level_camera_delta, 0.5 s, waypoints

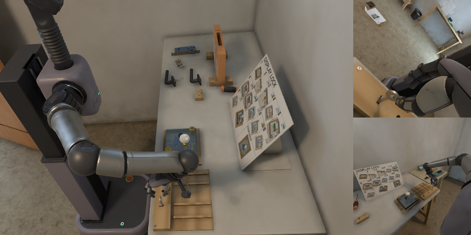R -138 872 510, -7 100 0, -100 -7 4, 24, tips 12 21 104, 19 57 105, 5 58 105, -8 34 55. Base. Camera 1778, -6 70 71, 100 9 0

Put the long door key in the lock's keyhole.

R501531500500500500501t500499500i500500500m500500500r500500500 B500500500
